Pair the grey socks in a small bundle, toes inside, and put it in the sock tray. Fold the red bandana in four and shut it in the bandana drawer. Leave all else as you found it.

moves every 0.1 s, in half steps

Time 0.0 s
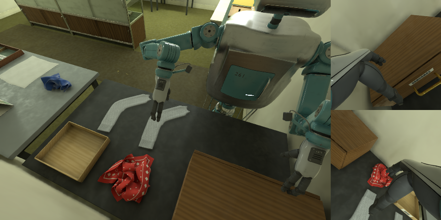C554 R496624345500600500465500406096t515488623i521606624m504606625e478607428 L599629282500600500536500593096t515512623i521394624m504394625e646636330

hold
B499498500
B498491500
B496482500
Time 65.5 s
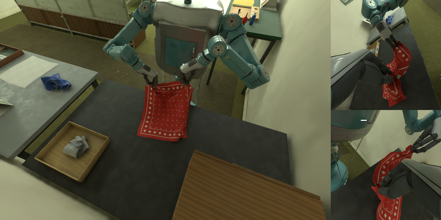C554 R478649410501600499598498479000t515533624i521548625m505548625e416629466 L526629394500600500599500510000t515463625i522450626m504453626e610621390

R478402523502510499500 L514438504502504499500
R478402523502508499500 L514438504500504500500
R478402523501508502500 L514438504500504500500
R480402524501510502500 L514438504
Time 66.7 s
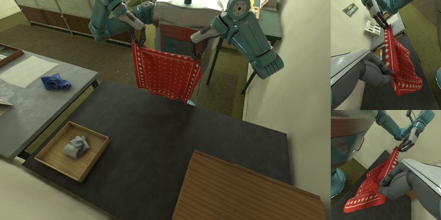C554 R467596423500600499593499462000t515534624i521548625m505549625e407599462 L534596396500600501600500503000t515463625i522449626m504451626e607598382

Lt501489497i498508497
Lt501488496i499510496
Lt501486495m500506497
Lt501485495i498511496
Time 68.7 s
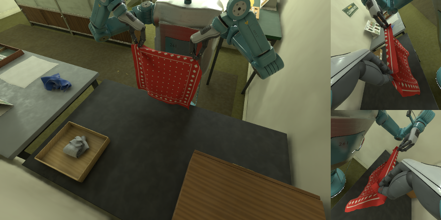C554 R467596423500600499593499463000t515534624i521548625m505549625e407599462 L534596396500600501600500503000t515461625i522448626m505455624e607598382

hold
hold
hold
hold
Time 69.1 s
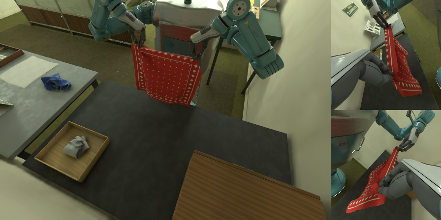C554 R467596423500600499593499463000t515534624i521548625m505549625e407599462 L534596396500600501600500503000t515461625i522448626m505455624e607598382

hold
hold
hold
hold
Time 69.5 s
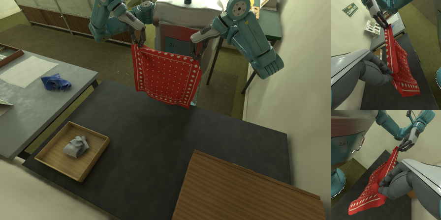C554 R467596423500600499593499463000t515534624i521548625m505549625e407599462 L534596396500600501600500503000t515461625i522448626m505455624e607598382

hold
hold
hold
hold
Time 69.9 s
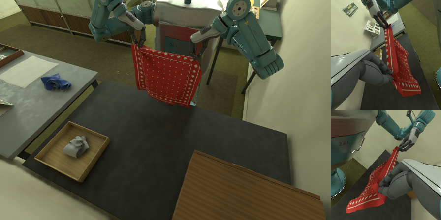C554 R467596423500600499593499463000t515534624i521548625m505549625e407599462 L534596396500600501600500503000t515461625i522448626m505455624e607598382

hold
hold
hold
hold
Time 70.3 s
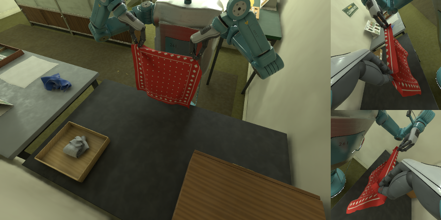C554 R467596423500600499593499463000t515534624i521548625m505549625e407599462 L534596396500600501600500503000t515461625i522448626m505455624e607598382

hold
hold
hold
hold
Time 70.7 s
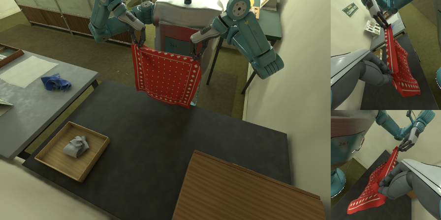C554 R467596423500600499593499463000t515534624i521548625m505549625e407599462 L534596396500600501600500503000t515461625i522448626m505455624e607598382

hold
hold
hold
hold
hold
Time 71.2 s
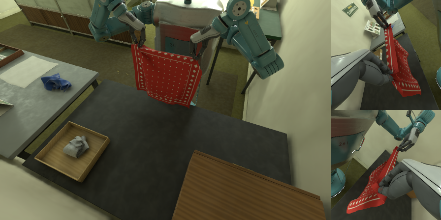C554 R467596423500600499593499463000t515534624i521548625m505549625e407599462 L534596396500600501600500503000t515461625i522448626m505455624e607598382

R491512479 L494512479
R483528457 L485526459
R477542436 L475540438
R470548424 L470548424
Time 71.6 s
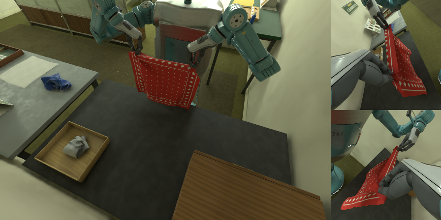C554 R463603413501600500593499463000t515534624i521548625m505549625e408602461 L530602386500600501600500503000t515461625i522448626m505455624e606602383

R469550420498500501500 L469552420496500501500
R467550418494500502500 L469550417491500502500t501491497i498510497m500501500
R467548418489500506500 L469548417490500503500t501489496i498511496
R469550420487502506500 L469550420488500504500t501488496i498512496m500502500
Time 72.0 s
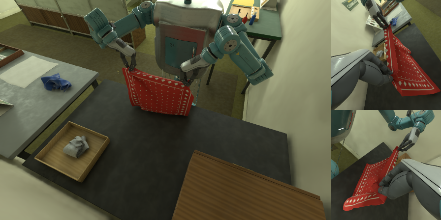C554 R456613396498600496593500463000t515534624i521548625m505549625e411607457 L523613369499600496600501503000t515462625i522449626m505456624e603607383

R471554423487502506500 L471554423487500506500t502486495i498512495m500502499
R471560429487500506500e511514491 L472562427485500507500t502485495i498513495
R473568435485500507500 L474568433485500507500
R475574440484500505500 L477576439484498505500
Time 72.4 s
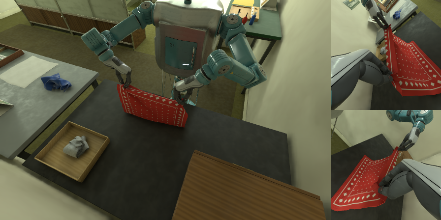C554 R450627380495599486593500463000t515534624i521548625m505549625e414610454 L516627353494599487600506503000t514461625i520448626m505457624e600614384

R478578444484500505500 L479580442484498505500
R478580444482500507500 L479580445485500507500
R478582444482502507500 L479580445483500508500
R479580445485502507500 L479582442482500507500
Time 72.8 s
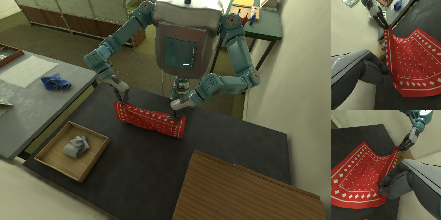C554 R445644368491596475593500463000t515534624i521548625m505549625e418617453 L511644341490597476599511502000t514461625i520448626m505457624e598622386

R479580445485500507500 L478580444484500505500
R479578445484500505500 L480578447485500504500
R482564455487500506500 L485564456488500504500
R488546469491502505500 L488546466491500505500
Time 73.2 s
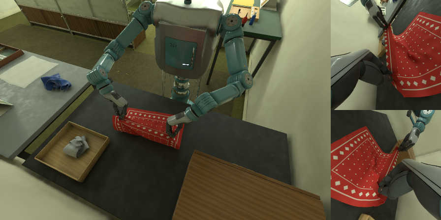C554 R441659358487593467593500463000t515534624i521548625m505549625e424622450 L507659331487594468599514500000t514461625i520448626m505457624e592627388

R493522482494502502500 L493524482493498503500
hold
R499498498 Lt502487496i500512496
L502500499500500500500t502491497i500509497m500499500
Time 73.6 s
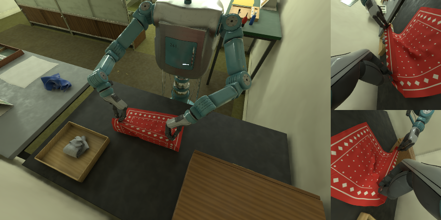C554 R440661356486593465593500462000t515534624i521548625m505549625e425622449 L507661329486593465599515501000t514462625i521449626m505457624e591629389

Lt502492498m500499501
hold
L500498500i499508497
hold
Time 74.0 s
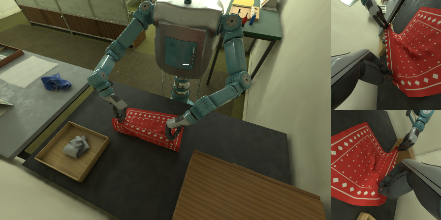C554 R440661356486593465593500462000t515534624i521548625m505549625e425622449 L507661329486593466599515501000t514462625i521449626m505456624e591629389

L500498500
L500498500
hold
hold
R499498498507494499500 L503496510507496499500
